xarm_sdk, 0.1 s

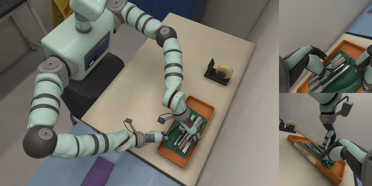R 580 -149 55, 27 59 -77, 82 28 50, 0, tips 9 41 104, 17 37 104, 1 43 108. L 664 -112 67, 2 -6 -100, -99 10 -3, 44, tips 13 -17 105, 17 -74 105, 5 -73 105. Base. Camera 654 -457 883, -28 44 -85, 85 52 -1
right.set_servo_cartesian([579.8, -149.1, 54.6, 147.0, -24.1, 123.4])
right.set_gripper_position(0)
right.move_thumb(9.2, 40.9, 103.9)
right.move_index(17.0, 37.0, 103.5)
right.move_middle(0.6, 43.4, 107.8)
left.set_servo_cartesian([664.1, -112.2, 66.6, -178.4, -3.1, -95.8])
left.set_gripper_position(467)
left.move_thumb(12.7, -16.6, 105.2)
left.move_index(17.1, -74.4, 105.2)
left.move_middle(4.6, -72.6, 105.4)
base.move(0.0, 0.0, 0.0)

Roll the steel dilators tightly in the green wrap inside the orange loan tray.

right.set_servo_cartesian([580.8, -148.4, 54.5, 148.1, -23.8, 122.9])
right.move_thumb(14.4, 56.2, 97.8)
right.move_index(16.2, 28.2, 99.1)
right.move_middle(3.9, 32.2, 101.7)
left.set_servo_cartesian([659.0, -92.4, 83.9, -175.3, -3.8, -96.0])
left.set_gripper_position(474)
left.move_thumb(12.8, -12.9, 105.0)
left.move_index(18.1, -70.4, 105.2)
left.move_middle(3.6, -68.6, 105.4)
base.move(0.1, -0.1, 0.0)
